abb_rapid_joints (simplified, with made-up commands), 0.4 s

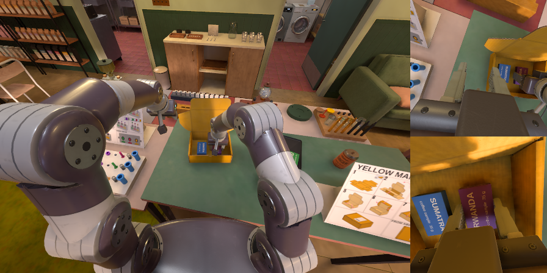R joints -18 29 25 86 -8 29 25, 512 -60 29, 20 -1 -98, -1 -100 1, 49. L joints -6 6 1 110 -3 30 7, 506 150 256, 53 -3 -85, -3 -100 1, 40. Torso joints 578. Base. Head 0 49. Camera 21 0 679, 66 0 -75, 0 -100 0
T_ROB_R: MoveAbsJ [-17.8,28.7,25.1,86.3,-8.2,29.1,25.1], v10, fine, tool0;
T_ROB_R: g_MoveTo 49.4;
T_ROB_L: MoveAbsJ [-5.9,6.0,1.2,110.2,-3.2,30.5,6.6], v10, fine, tool0;
T_ROB_L: g_MoveTo 40.2;
Set_torso [578.3];
Set_base [0.0,0.0,0.0];
Set_head [0.0,48.7];

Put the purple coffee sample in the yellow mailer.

T_ROB_R: MoveAbsJ [-17.8,29.1,25.4,86.1,-8.3,28.3,25.2], v20, fine, tool0;
T_ROB_R: g_MoveTo 46.8;
Set_base [-0.1,0.1,0.0];
